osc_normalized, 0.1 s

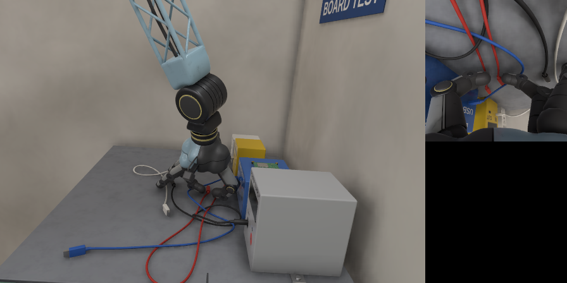R 845 -121 10, 28 22 -93, -53 85 4, 19, tips 0 -22 157, 30 125 157, 0 20 160, -30 125 157. Camera 413 -744 378, 55 79 -29, 83 -55 7

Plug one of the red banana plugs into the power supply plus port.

[0.013, 0.032, -0.006, 0.007, 0.005, 0.051, 0.74, 0.000, 0.000, 0.000, 0.000, 0.000, 0.000, 0.000, 0.000, 0.000, 0.000, 0.000, 0.000]
